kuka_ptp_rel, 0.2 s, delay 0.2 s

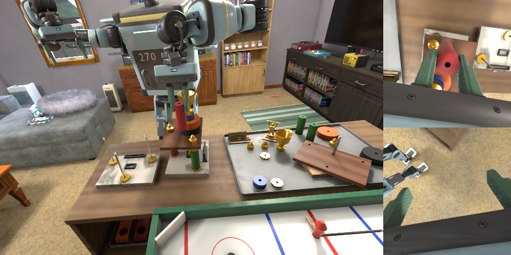R joints 110 66 -67 123 110 -98 -1, 361 -266 1200, 13 22 -97, 88 -47 1, 110. L joints 111 43 -96 91 87 -83 -126, 553 253 1075, 20 2 -98, 10 -100 0, 29. Torso joints 498. Base. Camera 1020 423 1301, -82 -25 -52, -23 97 -10

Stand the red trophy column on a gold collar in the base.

R: PTP_REL {A1 0.23, A2 0.00, A3 0.14, A4 0.02, A5 0.12, A6 -0.12, A7 0.07}
L: PTP_REL {A1 -0.10, A2 -7.44, A3 -0.81, A4 -6.87, A5 1.38, A6 1.29, A7 -3.79}
L: GRIP(26.6)
SET_torso({t1 -0.8})
